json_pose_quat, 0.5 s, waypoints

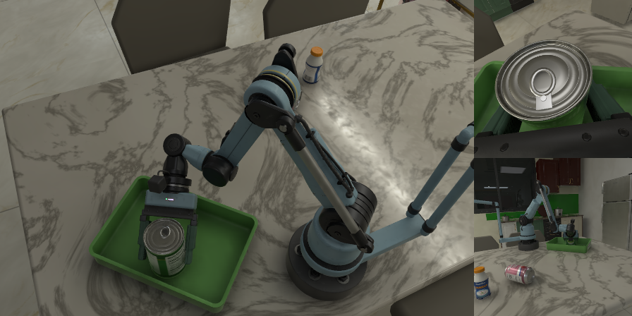R 124 296 55, -75 43 -50, 50 87 0, 79. Camera -249 351 829, 54 -29 -79, -42 -91 4
{"arm": {"position": [0.124, 0.296, 0.055], "rotation": [0.483, -0.224, -0.837, -0.128], "gripper": 0.079}}

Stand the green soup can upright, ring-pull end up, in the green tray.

{"arm": {"position": [0.123, 0.296, 0.054], "gripper": 0.069}}
